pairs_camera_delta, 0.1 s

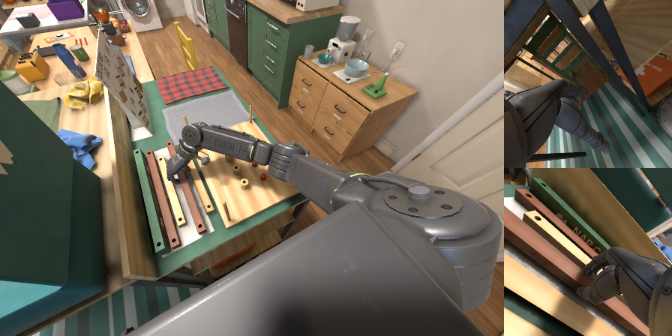R -257 41 664, -4 59 81, -88 36 -30, 20, tips 13 23 104, 19 56 105, 6 56 105, -8 34 48, -18 34 43. L -325 519 510, 0 56 83, 47 73 -50, 81, tips 13 10 103, 18 -89 104, 3 -90 105, -11 -90 102, -24 -88 86. Base. Camera 1430, 0 -56 -83

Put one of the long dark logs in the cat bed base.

R: position x=+0 y=-12 z=-17 grip=-15 thumb thumb_x=+4 thumb_y=+34 thumb_z=-16 index index_x=-2 index_y=-17 index_z=-6 middle middle_x=-2 middle_y=-17 middle_z=-8 ring ring_x=+0 ring_y=+1 ring_z=-1 little little_x=+0 little_y=+1 little_z=-1 | L: position x=+0 y=+0 z=+0 rotation rx=+0.1 ry=-0.1 rz=+0.0 | base forward=+0 left=+0 turn_left=+0.0
